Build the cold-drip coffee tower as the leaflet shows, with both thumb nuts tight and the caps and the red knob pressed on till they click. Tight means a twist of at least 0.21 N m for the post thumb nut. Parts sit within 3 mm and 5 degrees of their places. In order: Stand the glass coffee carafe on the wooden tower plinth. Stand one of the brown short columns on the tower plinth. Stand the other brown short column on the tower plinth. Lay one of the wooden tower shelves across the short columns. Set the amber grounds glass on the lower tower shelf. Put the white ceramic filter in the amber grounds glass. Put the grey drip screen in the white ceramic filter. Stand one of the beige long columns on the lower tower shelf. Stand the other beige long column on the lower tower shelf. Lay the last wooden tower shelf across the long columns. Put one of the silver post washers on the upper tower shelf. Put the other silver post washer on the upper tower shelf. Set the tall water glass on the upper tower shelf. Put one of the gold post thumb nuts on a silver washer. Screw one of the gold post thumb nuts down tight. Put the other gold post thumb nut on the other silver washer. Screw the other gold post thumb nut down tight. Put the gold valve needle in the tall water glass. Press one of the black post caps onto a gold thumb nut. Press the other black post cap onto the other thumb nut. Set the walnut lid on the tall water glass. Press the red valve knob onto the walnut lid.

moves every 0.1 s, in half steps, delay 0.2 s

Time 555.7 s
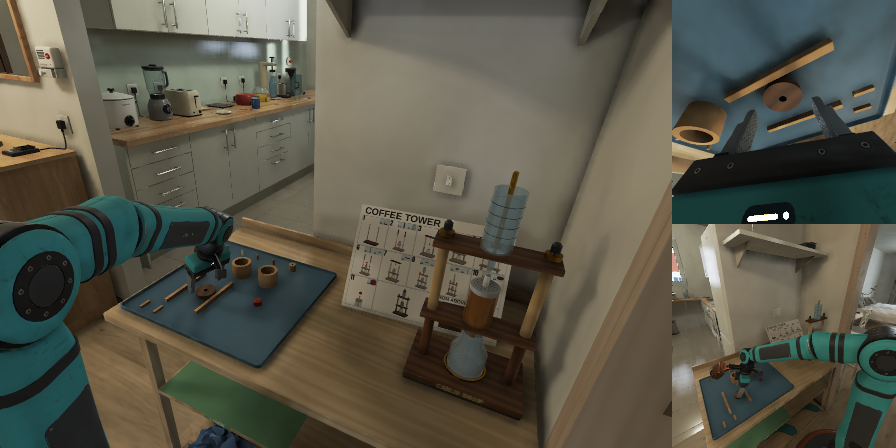C526 R409658465473593523436500424075

R499530497
R501520498
hold
hold
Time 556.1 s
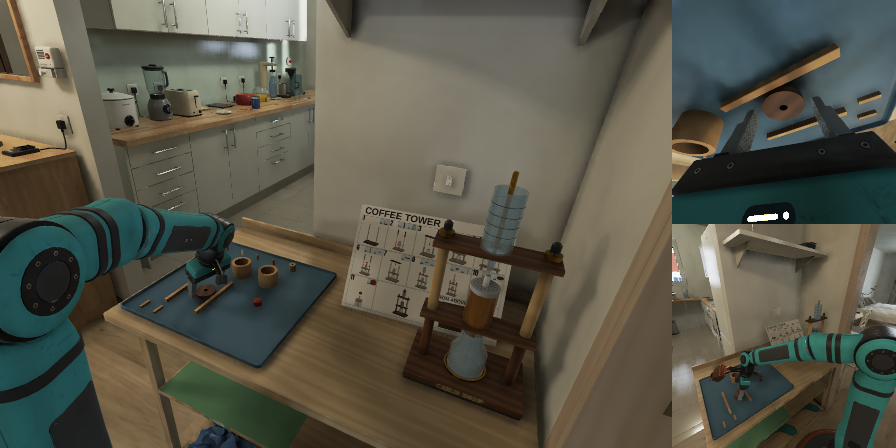C526 R409663465472593523436499424075

hold
R501498498500500500472
hold
hold
